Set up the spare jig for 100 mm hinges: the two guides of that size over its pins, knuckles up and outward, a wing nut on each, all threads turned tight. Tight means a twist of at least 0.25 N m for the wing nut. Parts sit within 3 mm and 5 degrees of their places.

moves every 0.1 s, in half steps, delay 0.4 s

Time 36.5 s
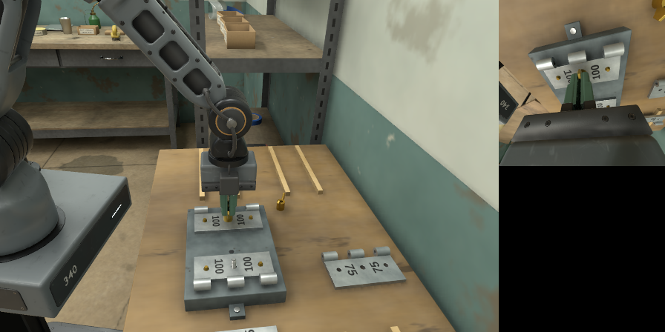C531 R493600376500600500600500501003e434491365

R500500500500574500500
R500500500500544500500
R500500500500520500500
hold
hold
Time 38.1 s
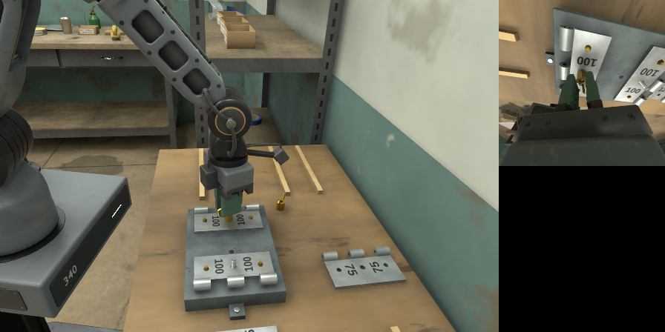C531 R493600376500600500549500413015e434491365

R585514569500442500500
R581526565499444498500
R572534558501450497500
R547538538502466499500
R524536520500484500500
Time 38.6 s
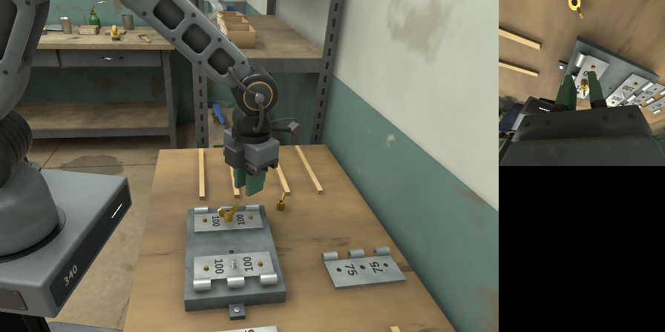C531 R505592385500600500571500429022e438493368

R510524507500494500500
hold
hold
hold
R500520500501500497500
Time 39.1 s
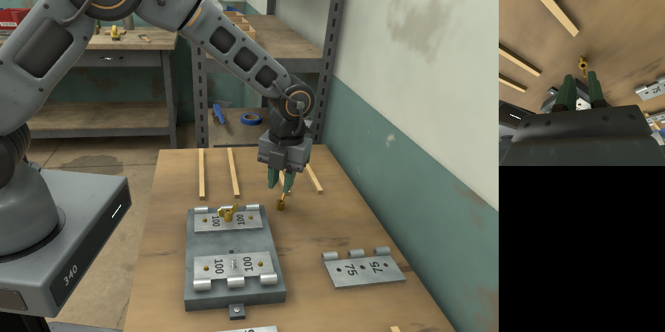C531 R520600397499600500591500459022e452505376

R502538499
R500540500
R500528500
R499514498
R499504498
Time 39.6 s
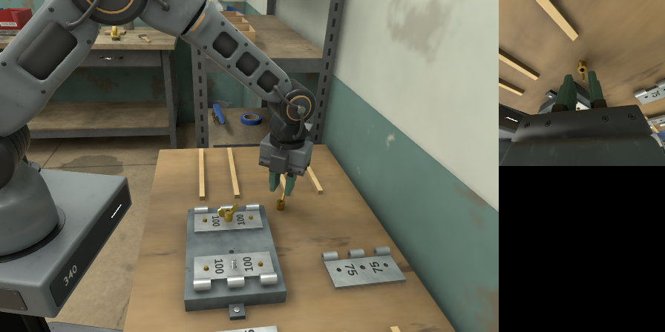C531 R521603398500600500592500460022e453506376

hold
R500500500500500500478
hold
R500500500
hold
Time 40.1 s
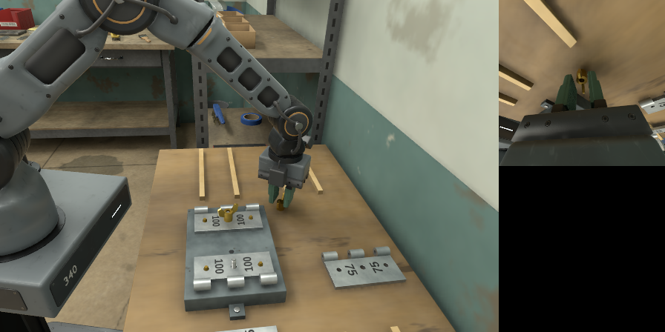C531 R521609397501600500592500460022e456509377

hold
hold
hold
hold
R500468500
R498438496
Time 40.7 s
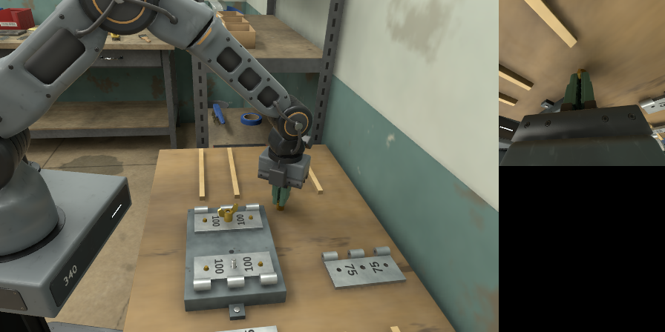C531 R521609397501600500592500460004e456509377

R493418484500504500500
R484420463500510500500
R472440436500516500500
R461466412500522500500
R456488401499524503500
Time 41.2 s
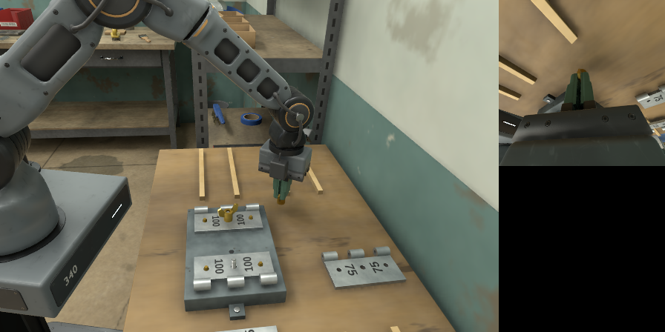C531 R521603397501600500592499460003e453506376

R455496398499526503500
R454500396498526501500
R454500396500526500500
R455502398500526500500
R457504403498524501500
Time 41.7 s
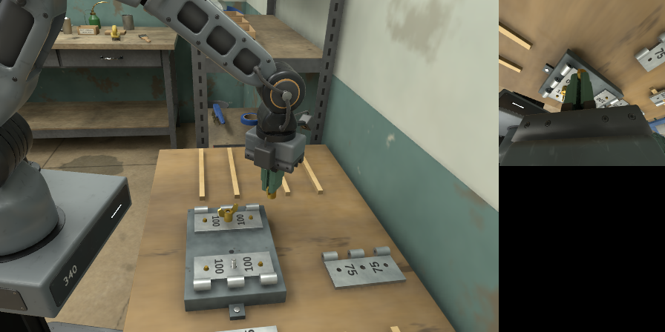C531 R512590380501600500584500446003e442495367

R466508423498518501500
R476512447498512501500
R490510474
hold
R500500500
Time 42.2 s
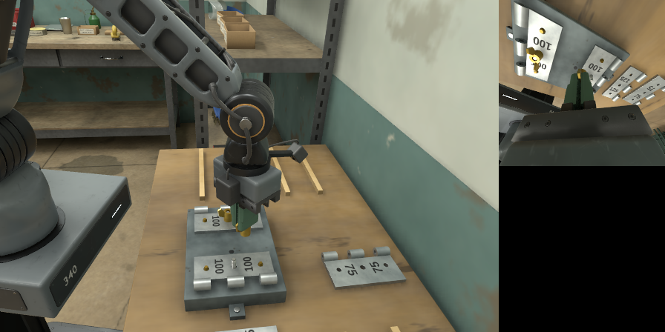C531 R500590353501600500570500428003e432490357

hold
R500502500
R500508500
R500516500
R500520500
R500522500502500499500
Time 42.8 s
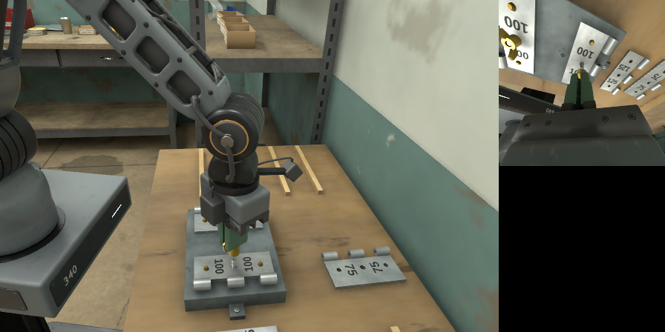C531 R497592346500600500566500425003e431489355

R500524500
R500524500
R500516500
hold
hold
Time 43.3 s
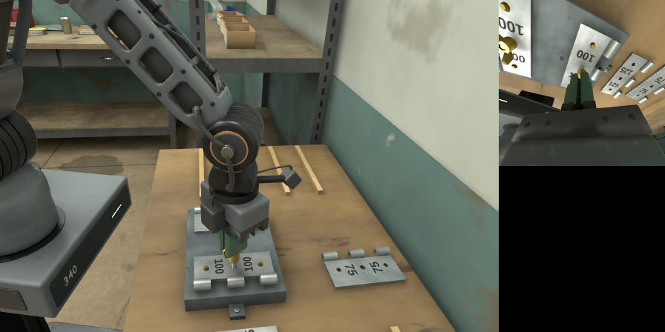C531 R497596346500600500566500425003e434491355

R500506500500546500500
R500506500501592502500
R500506500501614502500
R500506500501616502500
R500506500501616502500
